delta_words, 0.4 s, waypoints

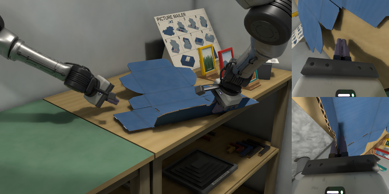R 234 452 1029, -23 86 46, -37 -51 78, 3. L -127 450 1114, 59 63 49, -58 76 -28, 0. Base. Camera 488, -1 37 93, 100 2 0

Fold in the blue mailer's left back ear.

R right 4 up 10 away 2 tipnear 3 tipleft 5 close 3 L right 13 down 13 away 5 tipnear 1 tipleft 3 open 5 B500500500
